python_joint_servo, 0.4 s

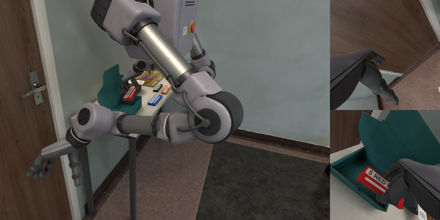R joints -34 19 134 8 -67 3, 280 -327 121, -9 -13 -99, 98 15 -11, 45, tips 15 15 124, 23 75 125, 5 75 125, -13 75 122, -33 70 109. L joints -62 17 137 -25 -46 25, 166 365 135, -3 33 -94, -100 -1 2, 96, tips 15 12 123, 26 -105 124, 5 -106 125, -16 -106 122, -40 -102 103. Torso joints 547. Base. Camera -255 748 624, 26 -85 -45, -95 -32 5
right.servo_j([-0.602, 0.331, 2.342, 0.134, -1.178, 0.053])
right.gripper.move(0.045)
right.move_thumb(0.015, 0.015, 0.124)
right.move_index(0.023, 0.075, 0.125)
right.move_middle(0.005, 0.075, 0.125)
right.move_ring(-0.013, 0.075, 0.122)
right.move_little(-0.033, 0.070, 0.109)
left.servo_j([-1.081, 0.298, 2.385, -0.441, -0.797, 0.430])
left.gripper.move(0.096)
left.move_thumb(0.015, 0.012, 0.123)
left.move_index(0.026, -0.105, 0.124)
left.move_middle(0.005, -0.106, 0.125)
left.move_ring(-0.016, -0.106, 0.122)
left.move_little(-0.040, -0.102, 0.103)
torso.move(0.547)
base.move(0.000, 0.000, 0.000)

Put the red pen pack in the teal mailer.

right.servo_j([-0.564, 0.135, 2.290, 0.097, -1.080, 0.035])
right.gripper.move(0.030)
right.move_thumb(0.016, 0.027, 0.123)
right.move_index(0.023, 0.069, 0.124)
right.move_middle(0.005, 0.071, 0.123)
right.move_ring(-0.013, 0.074, 0.121)
left.servo_j([-1.081, 0.299, 2.385, -0.438, -0.796, 0.431])
